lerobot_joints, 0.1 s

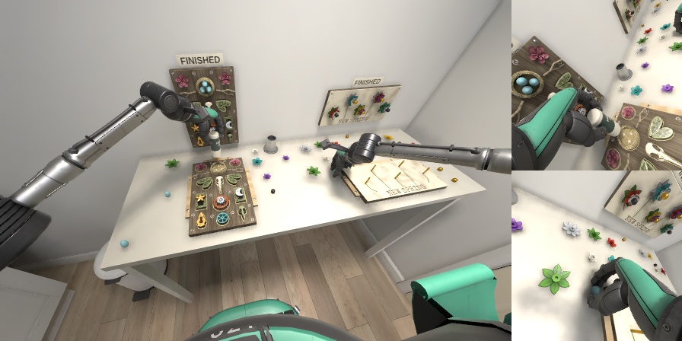R joints 101 75 -123 102 46 -50 80, 500 -427 15, -1 1 -100, 87 -50 -1, 24, tips 15 27 124, 23 66 126, 6 66 125, -10 40 66, -21 39 59. L joints 70 26 -60 81 61 -61 6, 614 17 152, 9 -7 -99, -75 65 -11, 28, tips 15 -25 124, 24 -68 125, 6 -68 125, -10 -43 55, -22 -42 51. Torso joints 300. Base. Head -12 42. Camera 112 -17 497, 68 -15 -72, -21 -98 1
{"right_j1.pos": 100.8, "right_j2.pos": 75.5, "right_j3.pos": -122.9, "right_j4.pos": 102.1, "right_j5.pos": 45.5, "right_j6.pos": -49.7, "right_j7.pos": 80.2, "right_grip.pos": 25, "right_thumb_x.pos": 14.5, "right_thumb_y.pos": 27.5, "right_thumb_z.pos": 124.4, "right_index_x.pos": 23.5, "right_index_y.pos": 66.3, "right_index_z.pos": 125.6, "right_middle_x.pos": 6.2, "right_middle_y.pos": 66.0, "right_middle_z.pos": 124.9, "right_ring_x.pos": -9.9, "right_ring_y.pos": 39.7, "right_ring_z.pos": 66.0, "right_little_x.pos": -21.5, "right_little_y.pos": 39.2, "right_little_z.pos": 59.3, "left_j1.pos": 70.2, "left_j2.pos": 25.6, "left_j3.pos": -59.9, "left_j4.pos": 80.9, "left_j5.pos": 60.5, "left_j6.pos": -61.1, "left_j7.pos": 6.5, "left_grip.pos": 29, "left_thumb_x.pos": 15.0, "left_thumb_y.pos": -25.3, "left_thumb_z.pos": 124.2, "left_index_x.pos": 23.8, "left_index_y.pos": -67.6, "left_index_z.pos": 125.2, "left_middle_x.pos": 5.9, "left_middle_y.pos": -68.4, "left_middle_z.pos": 125.2, "left_ring_x.pos": -9.9, "left_ring_y.pos": -43.0, "left_ring_z.pos": 55.5, "left_little_x.pos": -21.7, "left_little_y.pos": -41.7, "left_little_z.pos": 51.0, "t1.pos": 300.5, "forward.pos": 0.0, "left.pos": 0.0, "turn_left.pos": 0.0, "pan.pos": -12.0, "tilt.pos": 42.1}

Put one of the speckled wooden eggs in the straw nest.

{"right_j1.pos": 101.0, "right_j2.pos": 75.6, "right_j3.pos": -122.7, "right_j4.pos": 102.3, "right_j5.pos": 45.8, "right_j6.pos": -50.0, "right_j7.pos": 79.8, "right_grip.pos": 25, "right_thumb_x.pos": 14.7, "right_thumb_y.pos": 27.6, "right_thumb_z.pos": 124.4, "right_index_x.pos": 23.5, "right_index_y.pos": 66.0, "right_index_z.pos": 125.7, "right_middle_x.pos": 6.2, "right_middle_y.pos": 65.9, "right_middle_z.pos": 125.0, "right_ring_x.pos": -9.9, "right_ring_y.pos": 39.6, "right_ring_z.pos": 65.9, "right_little_x.pos": -21.0, "right_little_y.pos": 39.3, "right_little_z.pos": 58.6, "left_j1.pos": 70.2, "left_j2.pos": 25.6, "left_j3.pos": -59.9, "left_j4.pos": 80.9, "left_j5.pos": 60.5, "left_j6.pos": -61.1, "left_j7.pos": 6.5, "left_grip.pos": 13, "left_thumb_x.pos": 16.4, "left_thumb_y.pos": -34.4, "left_thumb_z.pos": 122.1, "left_index_x.pos": 22.3, "left_index_y.pos": -62.9, "left_index_z.pos": 124.3, "left_middle_x.pos": 5.9, "left_middle_y.pos": -65.1, "left_middle_z.pos": 124.1, "left_ring_x.pos": -10.0, "left_ring_y.pos": -43.2, "left_ring_z.pos": 55.1, "left_little_x.pos": -21.1, "left_little_y.pos": -40.8, "left_little_z.pos": 51.8, "t1.pos": 300.5, "forward.pos": -0.2, "left.pos": 0.1, "turn_left.pos": 0.0, "pan.pos": -12.0, "tilt.pos": 42.0}
